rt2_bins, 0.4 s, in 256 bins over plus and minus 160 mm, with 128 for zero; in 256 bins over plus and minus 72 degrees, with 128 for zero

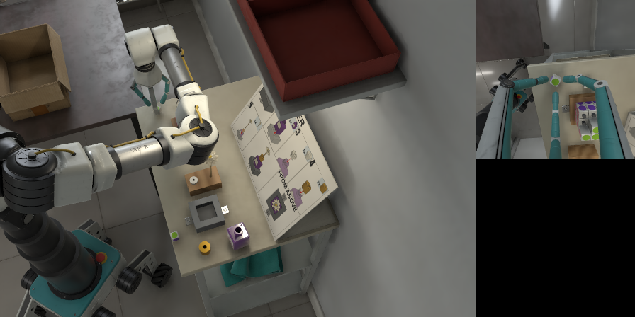R 533 -82 41, 0 0 -100, 21 -98 0, 35, tips 0 -24 200, 21 12 200, -21 12 200. Camera -162 -789 1389, 42 24 -87, 48 -88 -1

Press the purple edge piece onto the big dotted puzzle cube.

0 129 129 122 128 128 129 203 128 128 128 128 128 128 128 128 128
